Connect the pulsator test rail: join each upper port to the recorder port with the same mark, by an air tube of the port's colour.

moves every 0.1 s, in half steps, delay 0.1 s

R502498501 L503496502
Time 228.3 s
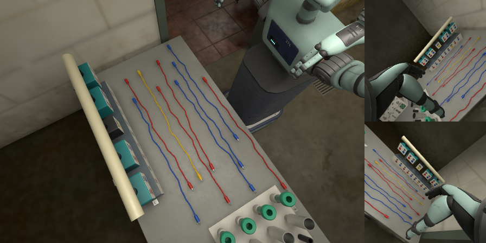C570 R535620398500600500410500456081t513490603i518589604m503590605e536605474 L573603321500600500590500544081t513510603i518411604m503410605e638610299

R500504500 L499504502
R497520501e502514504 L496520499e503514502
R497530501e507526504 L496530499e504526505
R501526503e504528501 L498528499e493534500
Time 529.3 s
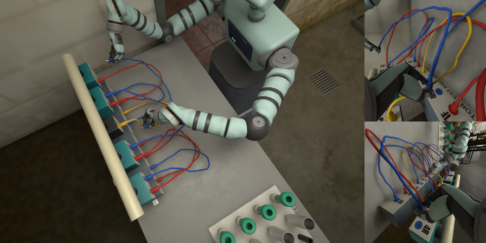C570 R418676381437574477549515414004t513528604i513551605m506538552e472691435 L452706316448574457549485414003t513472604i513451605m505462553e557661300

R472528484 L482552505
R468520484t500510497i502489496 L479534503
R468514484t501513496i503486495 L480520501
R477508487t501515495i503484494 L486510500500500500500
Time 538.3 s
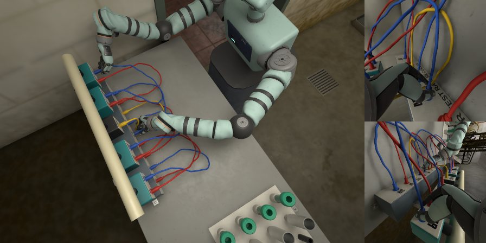C570 R405681373435571475550515414010t513524605i513556606m506537560e471686433 L442718315445571457549485414010t513477604i513445605m506465560e549672305

R508462505t500501500m500500501 L508464505
R507460504t500501500 L507460504m500499501
R507466504 L507464504
R505480503 L505478503
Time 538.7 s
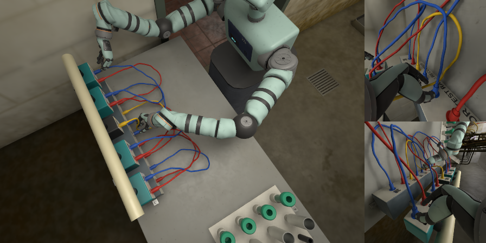C570 R407674374434571474550515414012t513522605i513556606m505537562e471681433 L444711316445571457549486414012t512478604i513443605m506464561e551667304

hold
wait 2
R503496502
L502498501t500499500i500502500
L502510501t501495499i501505499
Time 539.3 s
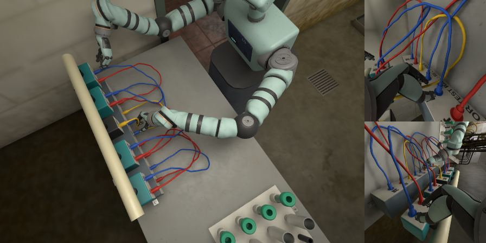C570 R407672375434571474550515414012t513522604i513556606m505536562e471681433 L444709316445571457549485414012t512478604i513443605m506464562e551667304

L501522503t500499500i500501500
L500526500t501492498i501507498e488512507
L500524500t500501501i500499501e488512507
L500524500497500501500t501493498i501506498m500500499
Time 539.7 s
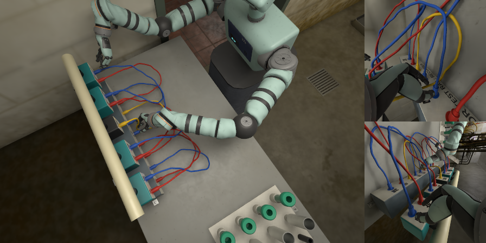C570 R407672374434571475550515414012t513522604i513556606m505536562e471681433 L444714315445571457549486414007t513475604i513446605m506464562e550669304

L501524503t499501501i499498501m500500501
L502512504t500497501i500502501
L505500503
Lt500499500
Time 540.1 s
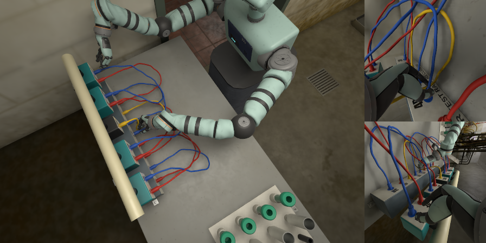C570 R407672375434571474550515414012t513522604i513556606m505536562e471681432 L444719315445571456549485414004t513472604i513448605m506464562e549671304

L502496501t500493498i501507498m500500499
L498496499t500499500i500502500m499500500
L496496499
L497496498t499501500
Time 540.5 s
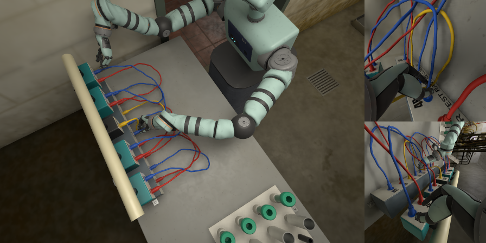C570 R407672375434571474550515414012t513522604i513556606m505536562e471681433 L443719315445571456549485414000t513470604i514451605m505464562e549671305

L497496498
L496496495
L493496493t498496499i500505498
L490496493t498491498i501510497m501500498
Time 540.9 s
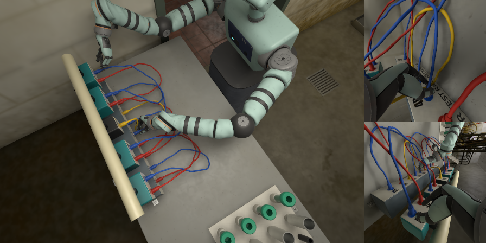C570 R407672375434571474550515414012t513522604i513556606m505536562e471681432 L443718315445571456549485414002t515471604i513450606m505464563e548672305

L492498495t498489497i501512496
L494498494t499488496i502512496m500500497
L494496494t499487496i502513496m500500497
Lt499487495i502514495
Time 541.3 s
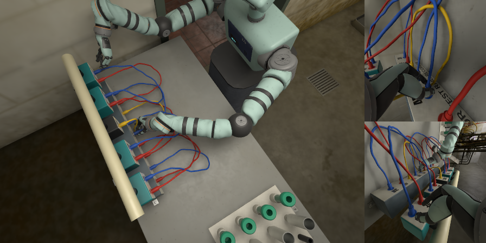C570 R407672375434571474550515414012t513522604i513556606m505536562e471681433 L441719313445571456549485414002t514471605i513450606m505464561e547673306

Lt500486495i503515494m500500497
L499494497
Lt500485494i503517493m500500498
hold
L498492496t499483493i502518492m500499498
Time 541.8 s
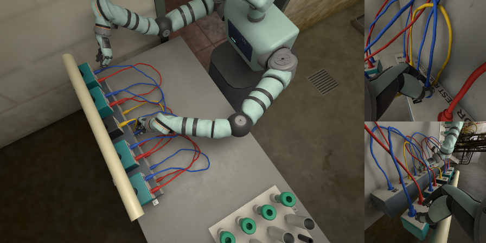C570 R407672375434571474550515414012t513522604i513556606m505536562e471681433 L440719313445571456549485414000t516469604i514451606m505464557e547673307

L494490494t499482493i503519492
L495492497t499482493i503520491
L499494502i502521491m500500499
L511492509t498489496i501514494m500500501
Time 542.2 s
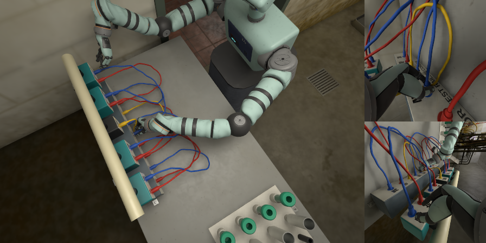C570 R407672374434571474550515414012t513522604i513556606m505536562e471681432 L440719313445571456549485414000t516468604i515452605m505463555e546673307

L521490516t497500499i500501498m500501503
L520490518t498508501i499493500m500502505
L516486513t498510501i498490501m500500506
L511488509t498509501i498490501m500500504
